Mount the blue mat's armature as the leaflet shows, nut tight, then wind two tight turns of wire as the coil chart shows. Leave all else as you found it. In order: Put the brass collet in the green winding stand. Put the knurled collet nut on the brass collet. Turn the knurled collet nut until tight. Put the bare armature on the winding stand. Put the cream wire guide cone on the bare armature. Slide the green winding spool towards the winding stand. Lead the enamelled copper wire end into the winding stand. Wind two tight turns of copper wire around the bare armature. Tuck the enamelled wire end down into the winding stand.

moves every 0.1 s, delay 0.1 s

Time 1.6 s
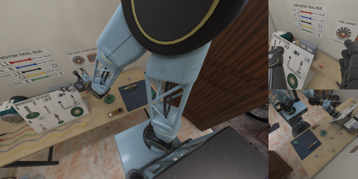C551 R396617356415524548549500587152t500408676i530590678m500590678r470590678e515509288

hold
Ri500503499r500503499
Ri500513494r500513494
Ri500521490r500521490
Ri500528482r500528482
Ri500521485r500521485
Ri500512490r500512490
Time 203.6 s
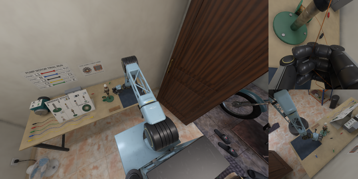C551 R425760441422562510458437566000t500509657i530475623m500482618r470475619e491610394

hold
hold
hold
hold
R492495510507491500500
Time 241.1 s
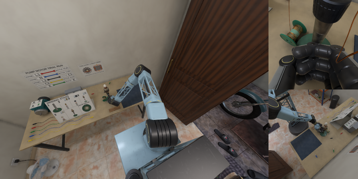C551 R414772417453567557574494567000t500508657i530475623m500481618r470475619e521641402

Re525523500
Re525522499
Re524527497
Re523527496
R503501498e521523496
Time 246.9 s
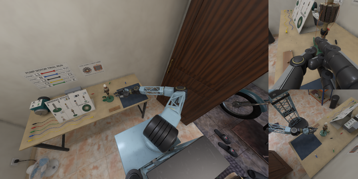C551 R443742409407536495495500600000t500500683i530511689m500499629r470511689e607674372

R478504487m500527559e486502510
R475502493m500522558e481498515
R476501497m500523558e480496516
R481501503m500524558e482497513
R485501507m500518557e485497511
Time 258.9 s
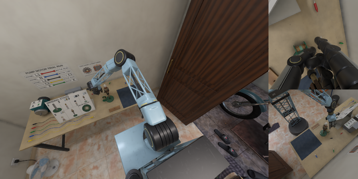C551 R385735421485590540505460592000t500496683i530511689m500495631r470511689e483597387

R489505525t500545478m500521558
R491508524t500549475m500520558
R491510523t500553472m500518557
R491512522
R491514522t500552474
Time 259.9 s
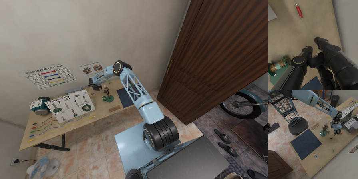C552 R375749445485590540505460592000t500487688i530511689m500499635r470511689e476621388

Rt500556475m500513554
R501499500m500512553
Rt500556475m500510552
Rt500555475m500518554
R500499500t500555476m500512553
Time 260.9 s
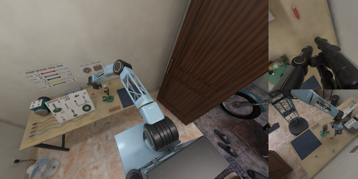C551 R375741445485590541505459591000t500488687i530511689m500500636r470511689e478615389

R500476499t500553476m500508552
R500472497t500554475m500509552
R500468497m500511553
R500465496t500554475m500510552
R500463496t500554476m500518554
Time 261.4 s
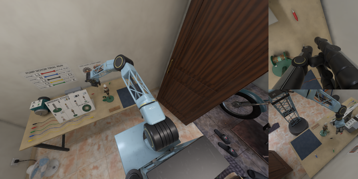C552 R375726444484590541505459591000t500487688i530511689m500500636r470511689e481604388

R501462494t500555475m500512553
R503463489500501500500t500554476m500513553
R504463483501503503500t500554475m500517554
R506465478502507507500t500553476m500509552
R510467472504509509500t500554475m500511553e515459489
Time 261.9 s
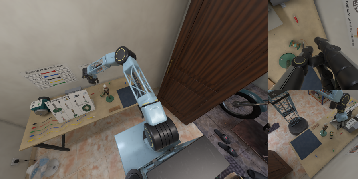C552 R377706437482588544512458590000t500489687i530511689m500500636r470511689e487587385

R512468467504510510500t500553476m500514553
R513472464504510511500t500554475m500508552
R515476465504510511500t500552476m500509552
R519484467503511512500t500552475m500514552
R522491469501512513500t500552475m500516553e518480494
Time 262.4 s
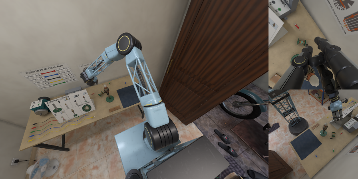C551 R385692419473579554538457582000t500486688i530511689m500500636r470511689e495566376

R526500471500513515500m500520554e525496507
R530506475499514516500m500516553e529505513
R532511476498514517500e528511516
R533515476498514518500t500552475m500520554e527517518
R533517476498514518500t500553474m500523555e525524520
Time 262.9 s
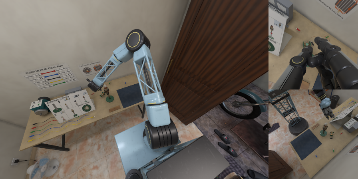C551 R401695405464571561568475569000t500488687i530511689m500498635r470511689e509568383

R533517477499514517500m500515552e523530521
R533516477499514517500t500551474
R532517477499514517500m500517554
R522512484499510512500t500551473m500518554
R509506494t500548475m500519554
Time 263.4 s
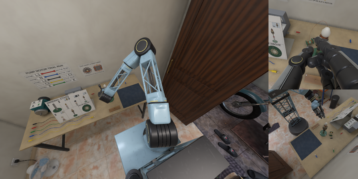C552 R417702393460562567586500552000t500491686i530511689m500496634r470511689e519583392

Rt500549474m500520555
Rt500546476m500521555
Rt500545476
hold
Rt500544476m500522556
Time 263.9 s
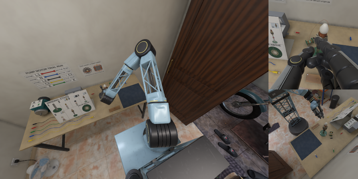C552 R417702393460562568586500551000t500493685i530511689m500496632r470511689e519584393

R500500501m500523556
R501500501t500543477m500524556
hold
Rt500545474
Rt500544475
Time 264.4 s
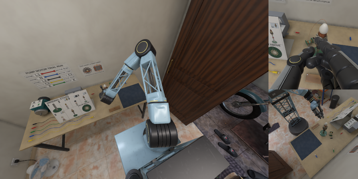C551 R417703393460562568586500551000t500494684i530511689m500495632r470511689e519584393

Rt500541478
R500500500t500541478i500503501m500533558r500503501
Rt500514495i500519502m500545559r500519502
Rt500479506i500539501m500569557r500538501
Rt500436501i500563493m500593550r500563493
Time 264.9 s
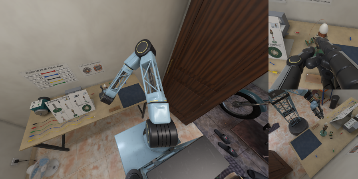C552 R417703393460562568586500551000t500486686i530526691m500492633r470526691e519584393

Rt500423491i500561489m500597547r500561489
Rt500429486i500541490m500559499r500542490
Rt500455486i500524491m500524491r500524491
Rm500511495r500511495
Rt500492496m500507497
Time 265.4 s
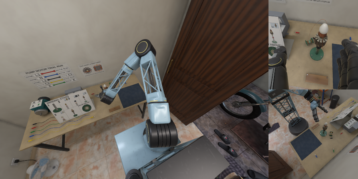C552 R417703393460562568586500551152t500408676i530588679m500592679r470588679e519584393

Rt500497499m500501499
Rt500499500m500499500
Rt500501501m500498500
hold
Rm500499500
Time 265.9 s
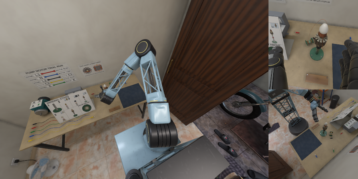C552 R417703393460562568586500551152t500405676i530590678m500592678r470590678e519584393

hold
Rt500501500
Rt500501500
Rt500501500m500499500
hold
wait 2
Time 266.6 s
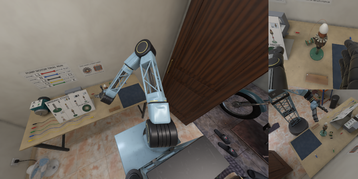C552 R417703393460562568586500551152t500407676i530590678m500590678r470590678e519584393

done
